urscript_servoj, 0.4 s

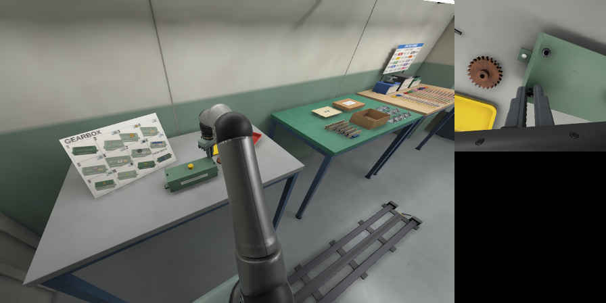R joints 11 40 3 75 -2 64 -33, 648 -103 95, 0 0 -100, -41 91 0, 9. Torso joints 487. Base. Camera 10 112 650, 70 -35 -62, -45 -90 0
servoj([0.2007, 0.7062, 0.0523, 1.3166, -0.0345, 1.1165, -0.5688])
rq_move(235)
set_torso([0.487])
set_base([0.000, 0.000, 0.0000])

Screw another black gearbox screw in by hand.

servoj([0.0691, 0.7101, -0.1607, 1.3183, 0.1161, 1.1182, 0.2890])
rq_move(255)
